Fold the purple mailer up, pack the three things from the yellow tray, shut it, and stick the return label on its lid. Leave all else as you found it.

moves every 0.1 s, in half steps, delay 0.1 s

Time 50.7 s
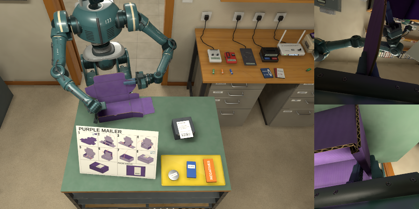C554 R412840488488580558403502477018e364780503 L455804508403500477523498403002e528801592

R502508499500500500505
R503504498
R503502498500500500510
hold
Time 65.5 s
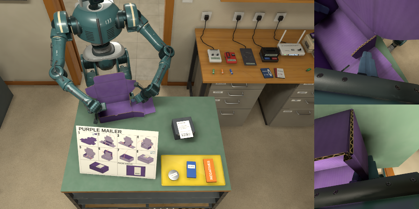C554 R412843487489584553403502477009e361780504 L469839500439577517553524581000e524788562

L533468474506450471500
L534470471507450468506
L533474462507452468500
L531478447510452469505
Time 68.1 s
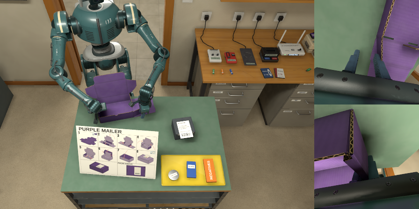C554 R413843487489584553403502477009e361780504 L482839473487599496476501597040e513780546

L447502517503500501503
L444502507
L443502499502500499486
L452500489
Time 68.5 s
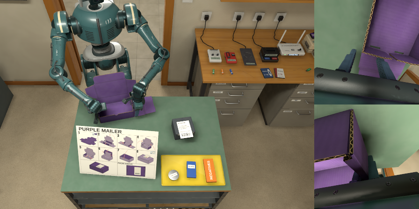C554 R413843487489584553403502476009e362780504 L472839478486599496476500597052e512782546

L458500480500500500471
L471502478
L481502479500500500479
L488502484
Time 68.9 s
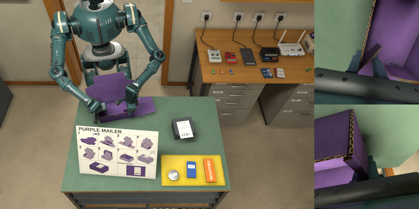C554 R413843487489584553403502477009e361780504 L463839475487599497476500597023e506782542

L492502491
L499502494e501492497
hold
hold
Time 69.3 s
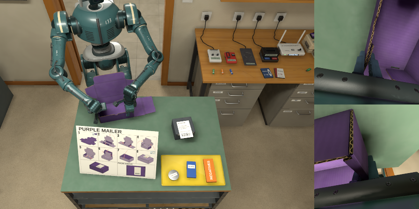C554 R413843487489584553403502477009e362780504 L461839473487599497476500597011e503781540

L501500497500500500496
hold
L501502497
hold
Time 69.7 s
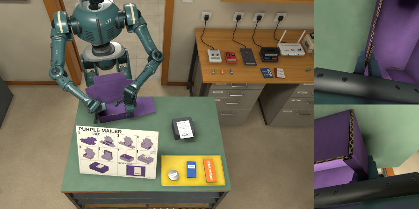C554 R413843487489584553403502477009e361780504 L461839472487599497476500597009e504781540

L501502497498500501511
L502502499
L504500502500498500522
L509500507
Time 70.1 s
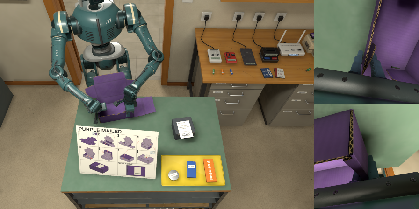C554 R413843487489584553403502477009e361780504 L461839473486599496476500597024e504781540

L513502511500500500521
L521502516
L531502517500500500511
L549502513
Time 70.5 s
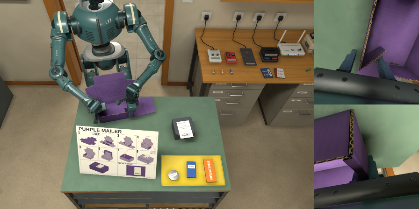C554 R413843487489584553403502477009e361780504 L465839475487599496476501597054e507781542

L563500512501500502485
L564496530
L561490552501500502475
L564490562501500502500
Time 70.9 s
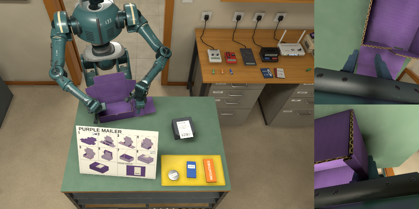C554 R413843487489584553403502477009e361780504 L478838481486599496476500597036e516781549

L570492559500500504480
R496514505505500497500 L576496555499500510500
R496512505507500491500 L582500552496500514484
R496512505507498491500 L584502548497500515500
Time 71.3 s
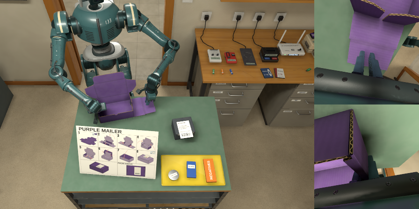C554 R413843487491584553403504477009e361780504 L494836494481598495476501597008e530780564

R496512505507498491500 L578500542497500515500e538480568
L548500527
hold
hold
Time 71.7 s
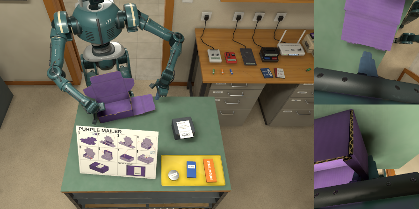C554 R412843487495584554403510477009e358781504 L507836502473596493476501597000e538777578

hold
L501524497
L500546496501500497500
L494548494
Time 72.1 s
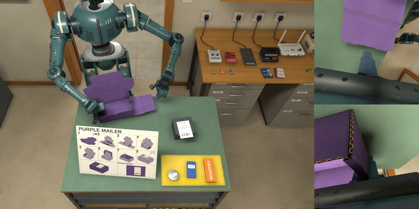C554 R412843487495584554403510477009e358781504 L507839502474596493476500597000e537777578

L490538494
L488526495
L485518495
L483510494
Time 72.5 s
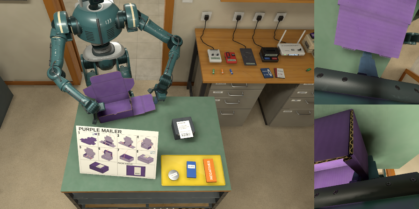C554 R412843487495584554403510477009e358781504 L504846501474596493476500597000e535781576

L480504493502502499500
L483490494
L484474496
R499512505503500505500 L475466494
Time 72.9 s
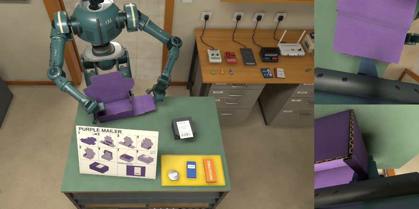C554 R412843487495584554403509477009e358781504 L502846500475597494476500597000e534782575

R500514504502500508500 L470464492
R500514504502500508500 L464466491499500503500
R500514504504500507500 L462468490500498504500
L460470487510488506500
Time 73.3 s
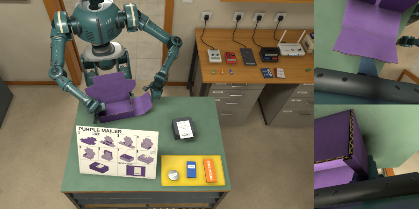C554 R412843487490584553403503477009e361781504 L496838499474596494476500597000e534780573

R498514504504500500500 L462474483519476505500
L468486484524464505500
R498514504 L472496491525456504500
L475492496529454502500
